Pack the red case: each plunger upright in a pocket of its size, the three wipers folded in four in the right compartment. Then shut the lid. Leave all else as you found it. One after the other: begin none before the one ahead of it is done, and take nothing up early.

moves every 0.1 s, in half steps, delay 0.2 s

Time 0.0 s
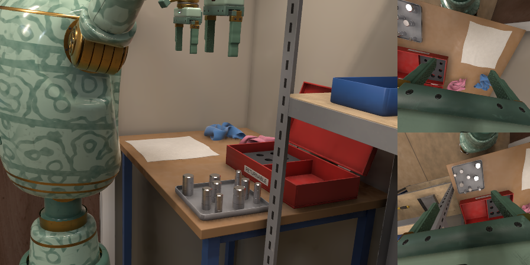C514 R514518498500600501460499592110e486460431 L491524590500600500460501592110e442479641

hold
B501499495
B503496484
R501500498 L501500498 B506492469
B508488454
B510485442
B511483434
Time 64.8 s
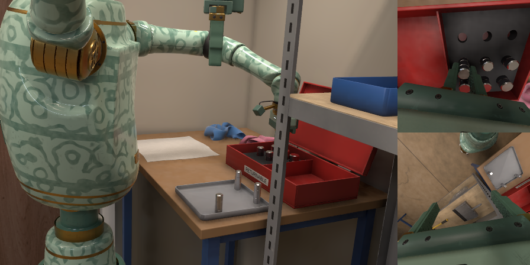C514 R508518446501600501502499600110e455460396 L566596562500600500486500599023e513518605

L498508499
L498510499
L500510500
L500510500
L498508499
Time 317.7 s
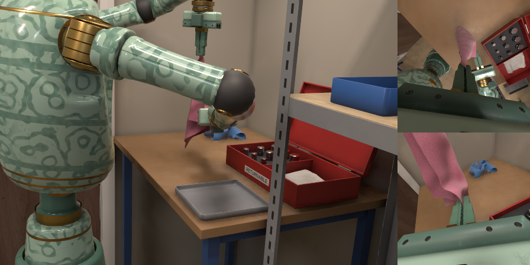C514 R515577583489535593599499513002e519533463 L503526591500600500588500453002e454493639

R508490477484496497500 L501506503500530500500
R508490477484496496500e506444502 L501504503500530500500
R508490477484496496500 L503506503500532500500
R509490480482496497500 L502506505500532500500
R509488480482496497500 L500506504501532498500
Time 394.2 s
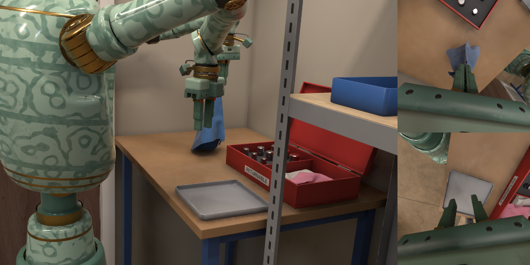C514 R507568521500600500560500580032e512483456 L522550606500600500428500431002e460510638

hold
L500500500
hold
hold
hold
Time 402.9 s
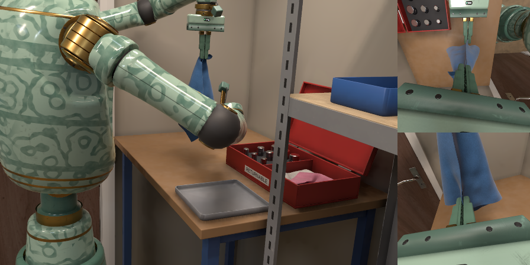C514 R505570586464514592593500536002e512552465 L506528592500600500401500486002e455495639

hold
hold
hold
hold
R502498494496500498500 L498500499500492500500
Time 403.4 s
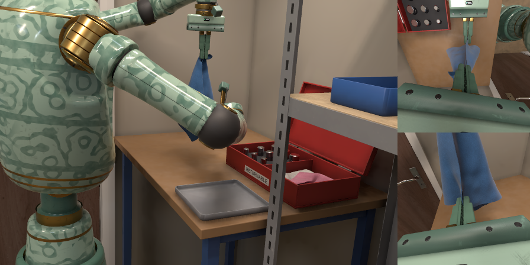C514 R505570586464514592593500536002e512552465 L506528592500600500401500486002e455495639

R507496490493500497500 L499502502500486500500
R510496482489498495500 L499504502500478500500
R513494479485498494500 L499506502500472500500
R514494478483498495500 L499506502500470500500
R515494476483498495500 L499506502500470500500
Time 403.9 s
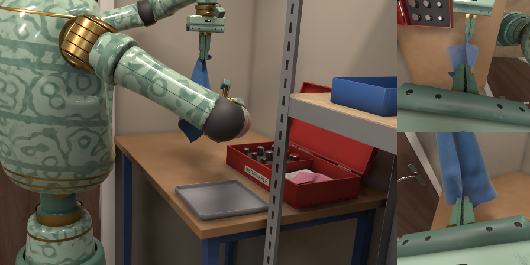C514 R507570584464520591593500537002e514548463 L506529593500600500404500473002e455495639

R515494476483500493500 L499506502500468500500
R515492476482500492500 L499506502500468500500
R515490476482498492500 L501506503500470500500
R515490476483498493500 L501508503500470500500
R514490478483500495500 L501512503500468500500
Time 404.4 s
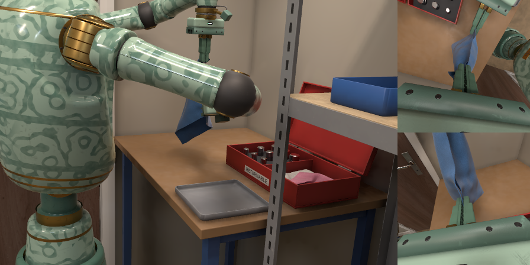C514 R511568577465537586593500537002e518534460 L506531593500600500416500446002e456498640

R516486478481500494500 L501512503501468498500
R514484478482498492500 L501512503501470498500
R514484478482498492500 L501514503500470500500
R514486478482498492500 L501514503500470500500
R515484476482498492500e500446500 L501514503500468500500
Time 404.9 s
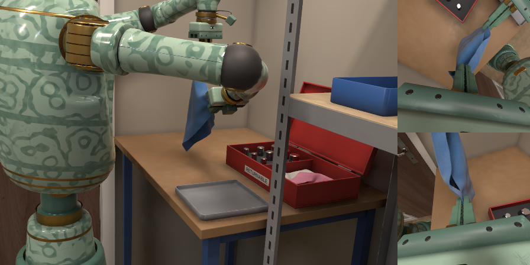C514 R515565571467553578592500538002e520521458 L507534594500600500435500424002e456502640

R514482478482500492500e499448502 L501516503500468500500
R514482478480500491500 L501514503500468500500
R513482479480498491500 L501516503500470500500
R512478481482498492500 L501514503500470500500e499504502
R511476483483500493500 L501514503500470500500e496502505
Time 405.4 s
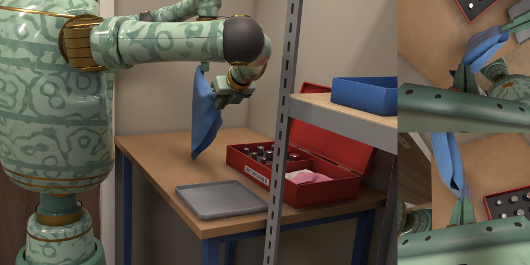C514 R519560565471568568592500539002e520509458 L507538595500600500460500408002e457506641

R510472487485500494500 L501514503501468498500e499504502
R508470491485500494500 L501516503500468500500e502516501
R509468493485500494500 L501516503500470500500e502518501
R509468493485500494500 L503516503500470500500e499508502
R509464493485500494500 L503514503500468500500e500502500
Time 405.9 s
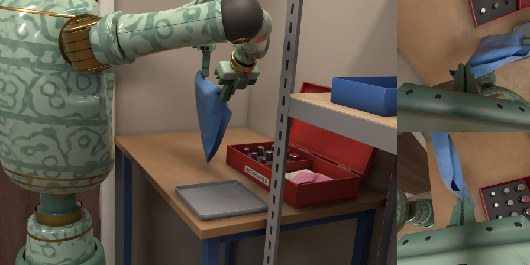C514 R522553561476579557592500539002e519498460 L508543596500600499489500401002e456509642

R508464492485500494500 L502514501500468500500e500508500
R508466492485498494500 L501516503501470498500
R507472494487498495500 L501514503501476498500
R503480497491500496500 L501508503500484500500
R501490498 L500504500500492500500
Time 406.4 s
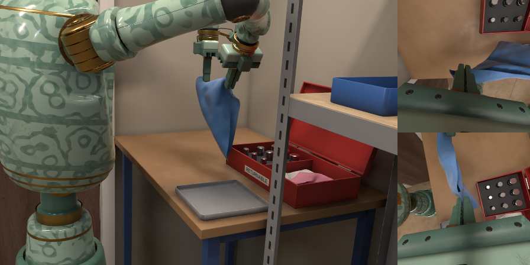C514 R525544559480587545592500540002e517488464 L509547597501600500518500402002e456511642

hold
hold
hold
hold
hold
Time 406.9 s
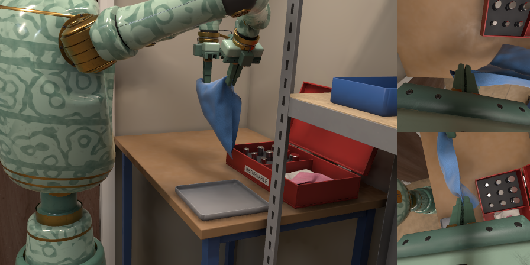C514 R525543559481588543592500539002e516486466 L509548597501600500523500403002e456513642

L498498499
L497498501
L497498501
hold
hold
hold
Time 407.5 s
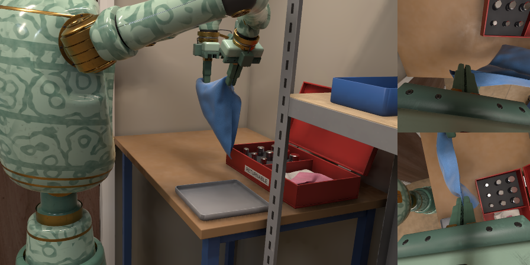C514 R525543559481588543592500539002e516486466 L509548597501600500523500403002e456513642

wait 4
R506504502 L506504502502496501500
R513512505 L514510504501492503500
R521520507 L519518506501490503500
R525528508 L524524506500488500500
R518534508501500498500 L519528506
R509536504 L511532505501496498500
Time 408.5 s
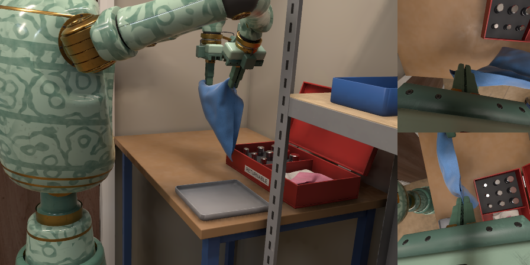C514 R528545560481588543592501539002e517488467 L512550598499600500527500404002e457513641

R500538500 L500534500
R493538495 L492532494500498500500
R484536491 L484532491
R476534490 L478530491
R472532488 L472530490
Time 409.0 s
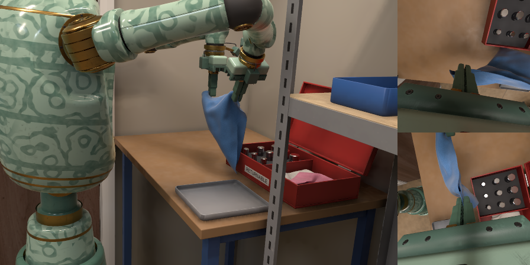C514 R530555561482588543592500540002e519493469 L514559598500600500532500405002e458519640

R472530488 L471530488
R472530488 L472530488e490516509
R472532488 L472530488e489514511
R471532488e499500493 L471530488
R471532488e500504496 L471532488
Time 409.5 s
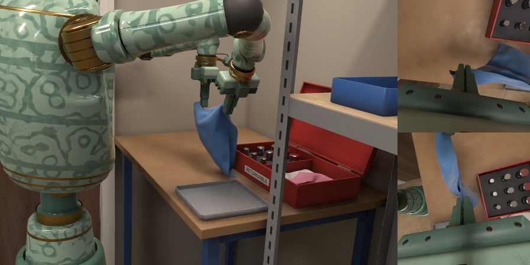C514 R524565558482588543592500539002e520496466 L508568595500600500532501405002e455525642

R472528488e500508494 L472530488
R472532488 L472530488
R472532488 L472530488
R471532488 L471532488
R471530488 L471530488
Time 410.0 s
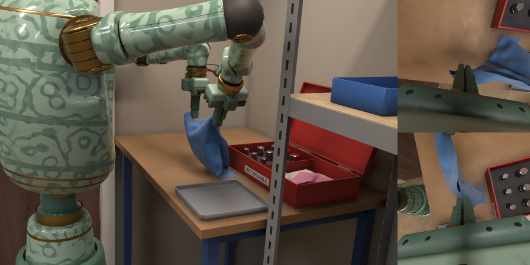C514 R517573555482588543592500539002e520498464 L501575593500600500532500405002e452531644

R473532486 L472530488
R472530488 L472530488e490514504
R471532488 L472530488e489508506
R471532488 L472528488e490510502
R471532488e503518499 L471528488
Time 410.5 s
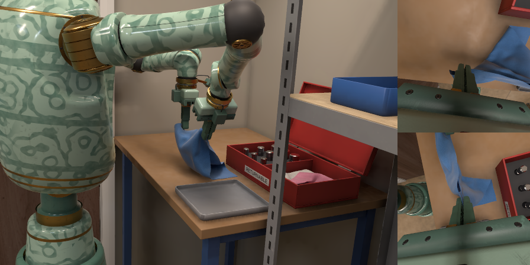C514 R509582552482588543592500539002e520501463 L493585589499600501532501405002e449537645

R472530488e502532494 L471528488
R472530488 L472528488
R472530488 L472528488e493512501
R472532488e500530494 L472528488e497504503
R472532488e500540489 L472528488e495508502
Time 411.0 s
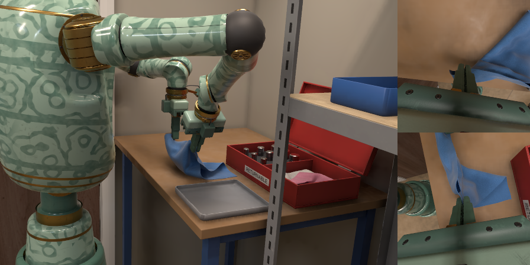C514 R502591548482588543592500539002e521506463 L485593586499600500532501405002e446541646

R472530488e499538491 L471528488e491514501
R471530488 L471526488e494510500
R469530487 L471526488e497504501
R469528485 L471526488e496508500
R471526486 L471522488e494514500
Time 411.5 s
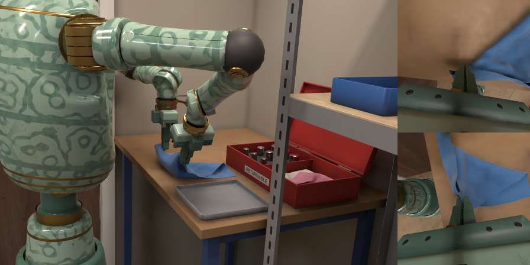C514 R494600545482588543592500539002e521515461 L478601583499600501532501405002e444544646

R476522490 L474518489e496510498
R482516492 L480514491e500502500
R491506496 L491506496
hold
hold
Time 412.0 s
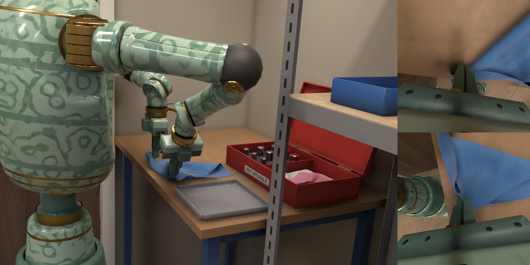C514 R487607542482588543592500539002e520522460 L471607580500600501532501405002e444546646

hold
R500500500500500500525 L500500500500500500528
hold
hold
L498498499
hold
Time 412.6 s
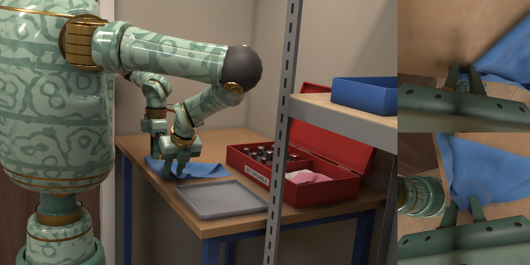C514 R487607542482588543592500539027e520522460 L471607580499600500532501405030e444546646

hold
R500488496 L500490500
R504470486 L500470500
R504468484 L500468500
Re496494483 L498482499
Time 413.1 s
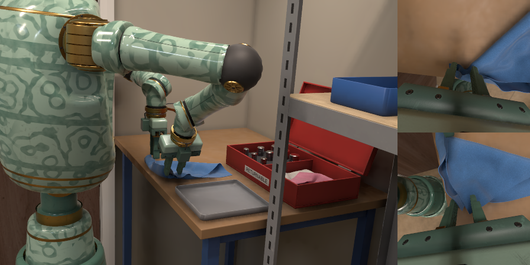C514 R487605541482588543592500539027e520522460 L471606580499600500532501405030e444545646

R501496498
hold
hold
R498500499
hold
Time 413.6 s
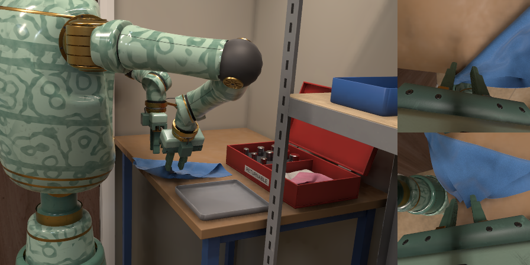C514 R488602540482588543592500539027e519519456 L471602580499600500532501405030e445543646

hold
R502488494498498499500 L507490499500500500506
R507474488494496498500 L517480496
R514460482491496496500 L524468495
R516452477489494495500e492464477 L531462494498502499500
R517446475489492495500e489466476 L533460494
R517446475489490495500e490456483 L535460493501500498500
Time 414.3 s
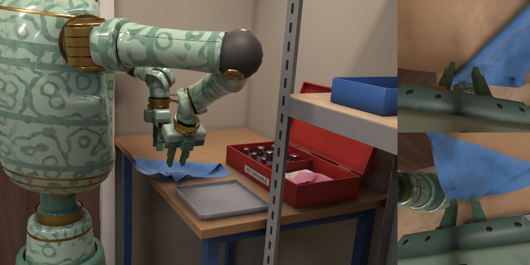C514 R490597537482590539591500541027e519514455 L474598579499600500532501405036e447541645

R518452477487488495500 L541468489
R520458478486486492500 L547478487500498500500
R521464481485484489500 L553488483500496500500
R521468481485484489500 L556494480
R522468483485482489500 L559496479499496497500
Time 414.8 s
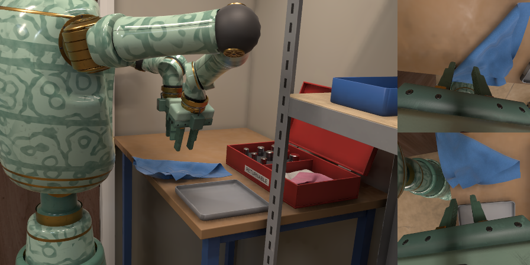C514 R495584531484595528586499550027e516503450 L485589577500600500532500405036e454535641

R522468483485482489500 L559496479499494497500
R520470483485482489500 L559496479500494500500
R520470483486482487500 L559498479500496500500
R520468483486482487500 L559498479501496498500
R520470483485484489500 L556498480501496498500
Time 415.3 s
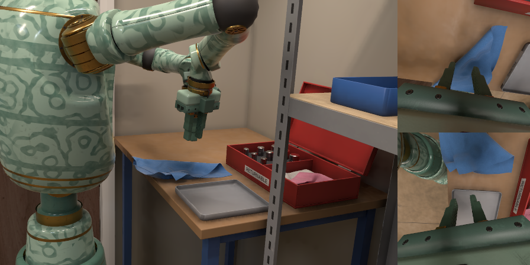C514 R501575526491599512577499564027e515493453 L501588571500600500536500407036e462533631

R517474485489486491500 L546498483
R513482490492490494500 L533498488499498497500
L518498494
R501496498498498499500
hold
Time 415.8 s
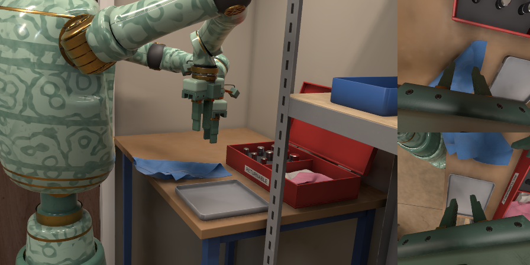C514 R506568522499600501567500574027e513485455 L514588566500600500539500408036e467531621

hold
L501502498500506500496
L503504497500516500500
L504506495500526500500
L505510493500532500500
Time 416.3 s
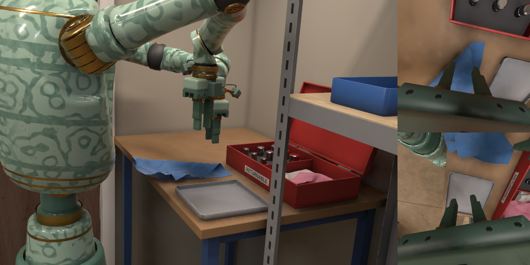C514 R506567522500600500567500575027e513484455 L515588566500600499537499407032e468531621

L508510492501536498500
L508510491501538498500
L508510492500536500500
L508508492500536500500
L508510492500536500500
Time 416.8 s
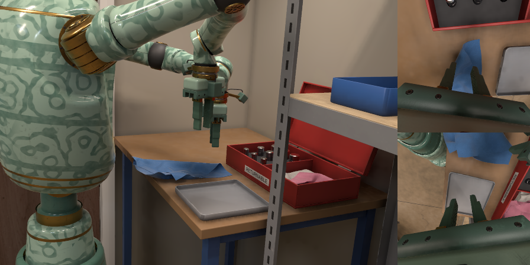C514 R506568522500600500567500575027e513484455 L517590564501600500508500400032e469530618

L508510492500536500500
L508510492500536500500
L506510492500536500500
L505510493500536500500
L507508494500536500500
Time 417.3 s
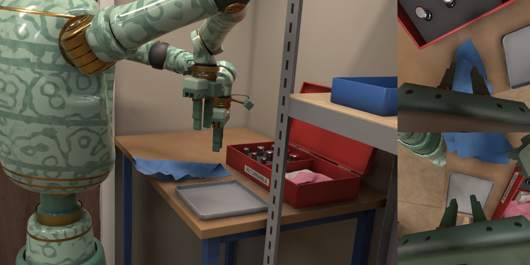C514 R506568522500600500567500575027e513484455 L519593562500600500474500403032e470530614

L508510492501536498500
L508510491501536498500
L508510492500536500500
L508510492500536500500e498508488
L508510492498536499500
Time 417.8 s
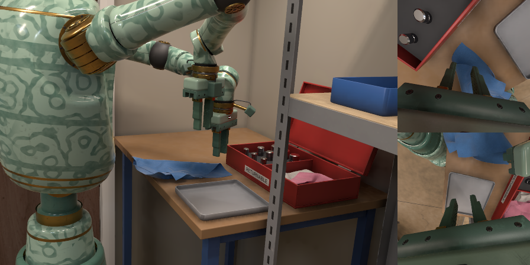C514 R506568522500600500567500575027e513484455 L522596560500600500443501418032e472529610

L508514492500534500500
L508524492500532500500
L508532492500526500500
L506538496500518500500
L503538497500510500500
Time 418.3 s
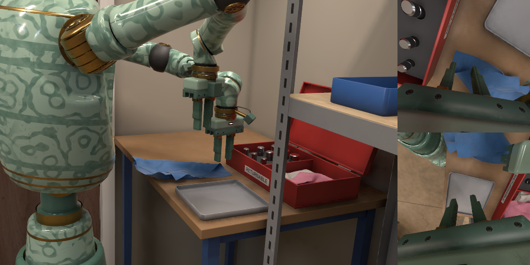C514 R506568522500600500567500575027e513484455 L524601558500600500419500441032e472531606

L501530498
L499520497499502497500
L500510500
hold
hold
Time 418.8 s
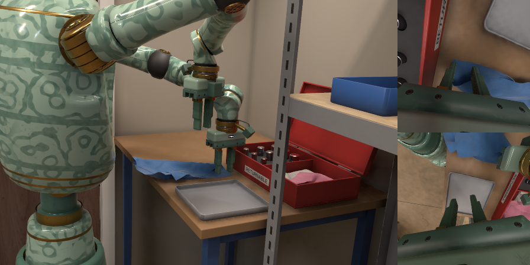C514 R506568522500600500567500575027e513484455 L525610557500600500414500449032e472536602

hold
L498500499
L498502499
hold
L500502500
L500502500
L498504499
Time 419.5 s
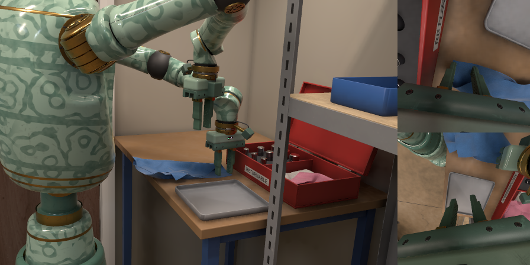C514 R506568522500600500567500575027e513484455 L525610558501600500414500449032e471536602

hold
L500502500
L500502500500500500490
L498502499500500500490
L500502500500500500490
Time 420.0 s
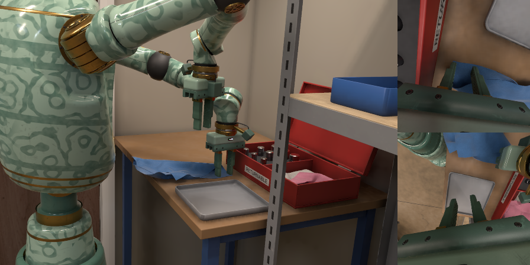C514 R506567522500600500567500575027e513484455 L525611557501600500414500449032e471537602

hold
hold
L499504502500500500490
L499502502500500500490
L499502502502498501490
L499502502502498501494
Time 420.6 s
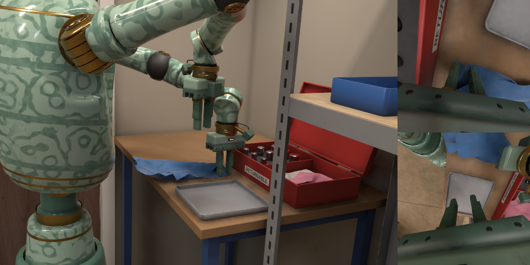C514 R506567522500600500567500575027e513484455 L525611557500600499414500450012e471537602

L499502502500500500494
hold
R499500502
hold
hold
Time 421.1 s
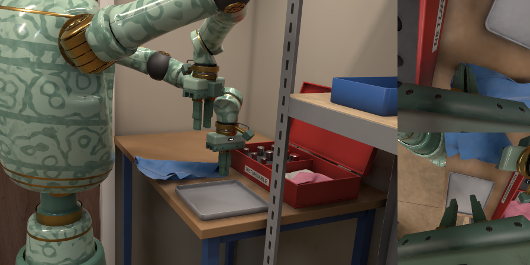C514 R506568522500600500567500575027e513484455 L525611557500600500414500449003e471537601

hold
hold
hold
L499504502
hold
L499502502
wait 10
L499504502
hold
L499502502
hold
hold
hold
hold
hold
hold
hold
L499504502
hold
L499502502
hold
hold
hold
hold
hold
hold
L499504502
hold
hold
L497492501500498500500
L497478503500496500500
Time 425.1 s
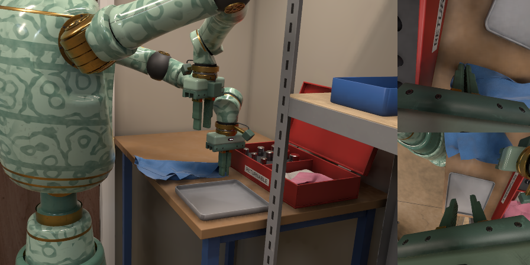C514 R506568522500600500567500575027e513484455 L525611557500600500414500449003e471537601

L493462506500494500500
L491450505500492500500
L493446506500490500500
L493444506502490501500
L491446507502492501500
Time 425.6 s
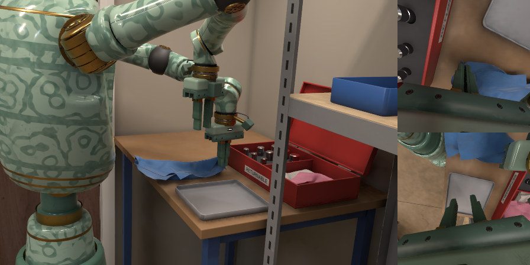C514 R506568522500600500567500575027e513484455 L524603558501600500417500445003e472533606

L489448506500492500500
R499500502 L490446509500488500500
R499500502502502501500 L489446511499486502500
R500500504503504503500 L486448513499484502500
R500502506505504504500 L485450515500480500500
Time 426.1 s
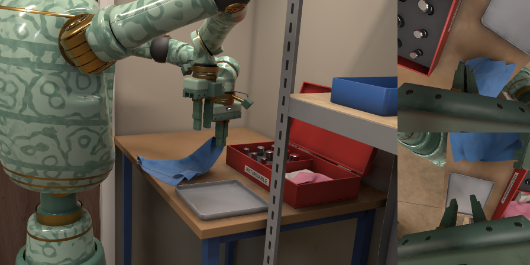C514 R506568522499600500567500575027e513484456 L521588560501600500422501437003e472524611

R500502506505504504500 L487450516502480501500
R498502506505504504500 L484450517501480503500
R498502506507504505500 L484450517499478502500
R500502506507504505500 L484450517500480500500
R501500507505504504500 L483450519500480500500e491478522
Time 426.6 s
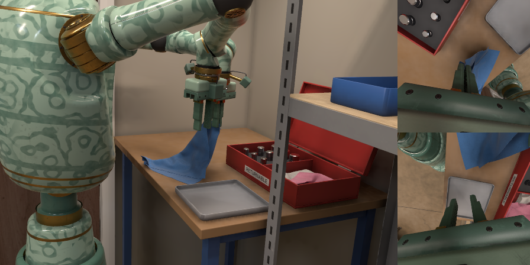C514 R506568524496600505570500572027e513486454 L517574565500600500435500424003e470516618

R500500506505504504500 L484450517500480500500e492480518
R499502508505504504500 L484448517500478500500
R500502506504504506500 L484450517501480503500
R500500506506504507500 L484450517501480503500
R500502506507504505500 L484450517500478500500
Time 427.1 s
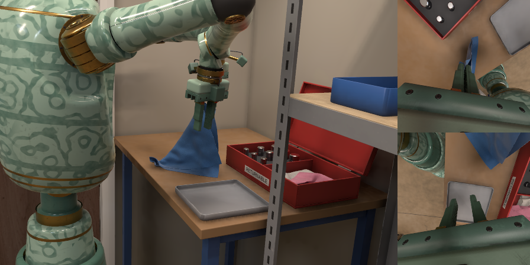C514 R506569526491599510572500569027e514489452 L513561569501600500451500413003e467509625

R499502508505504504500 L484452517500480500500
R500502511505506504500 L486454518500480500500
R500502515510506507500 L489458517500480500500
R501504518518508510500 L491464516502480501500
R501504522523510512500 L492472514501482503500
